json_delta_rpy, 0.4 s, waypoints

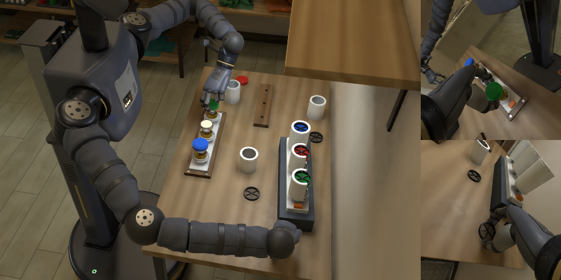R 627 -286 15, 1 1 -100, 18 98 1, 46, tips 15 17 124, 23 78 125, 6 77 125, -10 41 64, -21 40 57. L 342 187 101, -1 -1 -100, 34 94 -1, 45, tips 14 -17 124, 24 -77 125, 6 -76 125, -10 -42 56, -22 -42 51. Base. Camera 572 -934 1075, -14 69 -71, 98 21 0

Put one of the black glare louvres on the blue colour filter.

{"right": {"position": {"x": -1.1, "y": 2.0, "z": 8.7}, "rotation": {"roll": 0.2, "pitch": 0.1, "yaw": 0.0}, "grip": 0.31, "thumb": {"thumb_x": 1.0, "thumb_y": 15.0, "thumb_z": -2.0}, "index": {"index_x": 0.0, "index_y": -7.9, "index_z": -1.0}, "middle": {"middle_x": 0.0, "middle_y": -6.7, "middle_z": -1.8}, "ring": {"ring_x": 0.0, "ring_y": 0.0, "ring_z": -3.9}, "little": {"little_x": 0.1, "little_y": 0.2, "little_z": -2.8}}, "left": {"position": {"x": 0.4, "y": 0.1, "z": -0.5}, "rotation": {"roll": 0.0, "pitch": 0.1, "yaw": 0.0}, "grip": 0.32, "thumb": {"thumb_x": 0.0, "thumb_y": -4.0, "thumb_z": 0.0}, "index": {"index_x": 0.0, "index_y": 2.0, "index_z": 0.0}, "middle": {"middle_x": 0.0, "middle_y": 2.0, "middle_z": 0.0}, "ring": {"ring_x": 0.0, "ring_y": -1.0, "ring_z": 0.0}, "little": {"little_x": 0.4, "little_y": 0.0, "little_z": 0.0}}, "base": {"forward": -0.1, "left": 0.0, "turn_left": 0.0}}
